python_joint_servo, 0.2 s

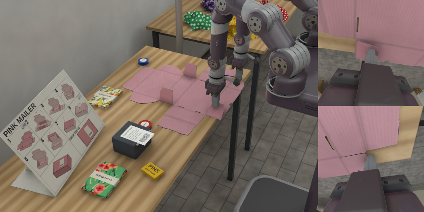R joints 3 49 27 105 5 -2 -8, 370 -205 12, 0 0 -100, 1 -100 0, 0. L joints -20 48 21 108 15 3 5, 368 77 39, 0 -1 -100, 0 -100 1, 0. Torso joints 778. Base. Camera -181 1364 1076, 44 -67 -60, -85 -52 -5
right.servo_j([0.048, 0.858, 0.476, 1.840, 0.083, -0.037, -0.138])
right.gripper.move(0.000)
left.servo_j([-0.341, 0.837, 0.367, 1.892, 0.267, 0.044, 0.079])
left.gripper.move(0.000)
torso.move(0.778)
base.move(0.000, 0.000, 0.000)

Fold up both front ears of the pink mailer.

right.servo_j([0.049, 0.857, 0.478, 1.839, 0.080, -0.036, -0.135])
left.servo_j([-0.361, 0.969, 0.226, 1.940, 0.198, 0.003, 0.169])
